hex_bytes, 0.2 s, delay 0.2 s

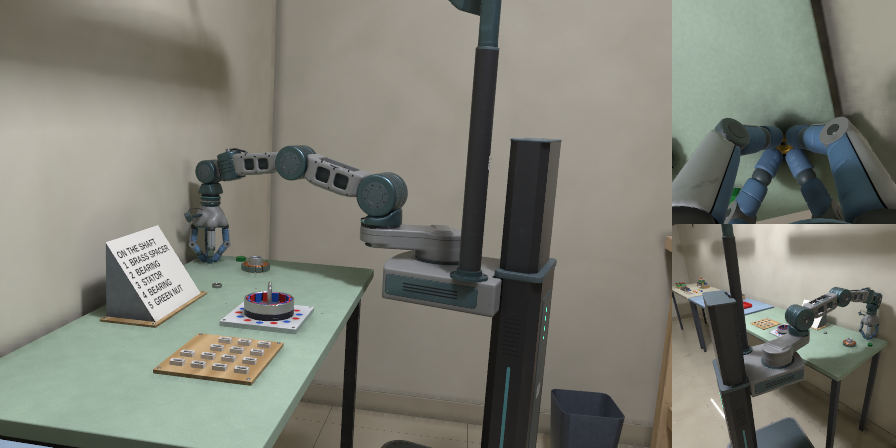R -365 438 1917, 0 100 1, -28 -1 96, 12, tips 0 -15 157, 16 0 157, 0 16 158, -15 0 157. Base. Camera 456, 1 16 99, 100 -5 0

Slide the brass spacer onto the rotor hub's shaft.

7FD7F9742800800800FFF800800800800800800800800800800800800800800800
